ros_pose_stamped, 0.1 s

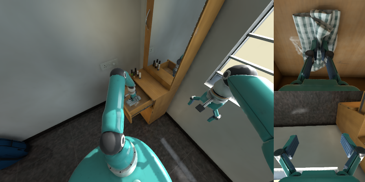R 483 68 1037, 0 0 -100, 0 100 0, 96. L 374 559 632, 1 0 -100, -1 100 0, 8. Camera 103 64 1460, 35 53 -77, 83 -55 0
right_pose: {position: {x: 0.4826, y: 0.0683, z: 1.0373}, orientation: {x: 0.000, y: -1.000, z: 0.000, w: 0.001}}
right_gripper: {position: 0.0960}
left_pose: {position: {x: 0.3736, y: 0.5591, z: 0.6316}, orientation: {x: -0.003, y: 1.000, z: 0.000, w: 0.003}}
left_gripper: {position: 0.0080}

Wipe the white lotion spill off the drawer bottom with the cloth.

right_pose: {position: {x: 0.4827, y: 0.0685, z: 1.0373}, orientation: {x: 0.000, y: -1.000, z: 0.000, w: 0.000}}
left_pose: {position: {x: 0.3568, y: 0.5657, z: 0.6294}, orientation: {x: -0.003, y: 1.000, z: -0.001, w: 0.002}}
left_gripper: {position: 0.0044}
